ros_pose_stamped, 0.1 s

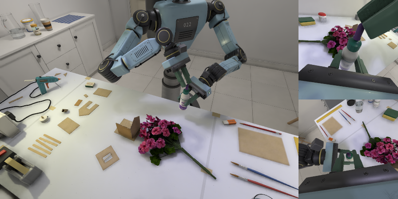R 433 -181 214, 62 23 -75, 34 -94 -1, 26. L 442 -185 112, 16 -89 -43, -98 -18 1, 37. Camera 857 -498 616, -67 23 -70, 35 93 -3
right_pose: {position: {x: 0.4330, y: -0.1813, z: 0.2135}, orientation: {x: -0.921, y: -0.160, z: -0.349, w: 0.064}}
right_gripper: {position: 0.0262}
left_pose: {position: {x: 0.4419, y: -0.1849, z: 0.1123}, orientation: {x: 0.652, y: -0.540, z: 0.407, w: 0.342}}
left_gripper: {position: 0.0371}

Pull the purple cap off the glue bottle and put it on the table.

right_pose: {position: {x: 0.4392, y: -0.1783, z: 0.2058}, orientation: {x: -0.921, y: -0.161, z: -0.350, w: 0.065}}
left_pose: {position: {x: 0.4417, y: -0.1849, z: 0.1127}, orientation: {x: 0.652, y: -0.540, z: 0.407, w: 0.343}}
left_gripper: {position: 0.0314}
